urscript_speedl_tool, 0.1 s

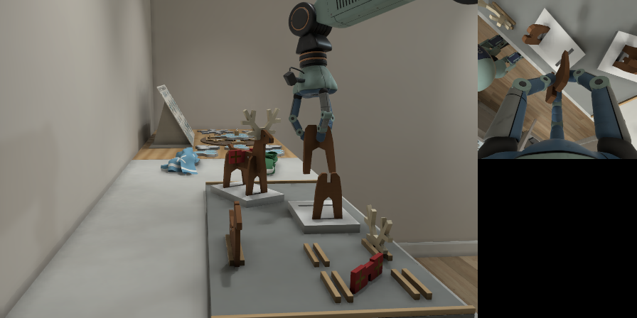R 171 132 975, 6 97 -22, -30 23 93, 20, tips 0 -11 146, 19 10 146, -19 10 146. Camera 322, 0 19 98, 100 0 0

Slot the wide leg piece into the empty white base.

speedl(in_tool([-0.013, 0.052, 0.170, 0.16, 0.14, 0.56]), a=5)
rq_move(226)
set_thumb([0.000, 0.000, 0.000])
set_index([0.000, 0.000, 0.000])
set_middle([0.000, 0.000, 0.000])
